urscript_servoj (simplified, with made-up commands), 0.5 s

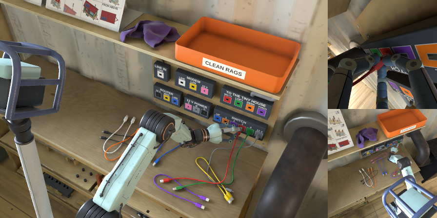R joints 3 52 88 49 -63 -54, 710 -211 140, 70 -71 -6, 40 32 86, 9, tips 0 -13 146, 8 5 144, -13 6 146. Torso joints 283. Base. Camera -358 -457 1298, 61 37 -70, 52 -86 0
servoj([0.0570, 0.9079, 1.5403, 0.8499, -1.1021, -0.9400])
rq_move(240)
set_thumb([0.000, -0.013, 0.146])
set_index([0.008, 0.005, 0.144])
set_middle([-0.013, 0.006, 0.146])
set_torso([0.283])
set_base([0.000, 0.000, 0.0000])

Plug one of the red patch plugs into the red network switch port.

servoj([0.0594, 0.9123, 1.5247, 0.8516, -1.0930, -0.9486])
rq_move(255)
set_thumb([-0.001, -0.006, 0.143])
set_index([0.003, 0.001, 0.140])
set_middle([-0.003, -0.002, 0.140])
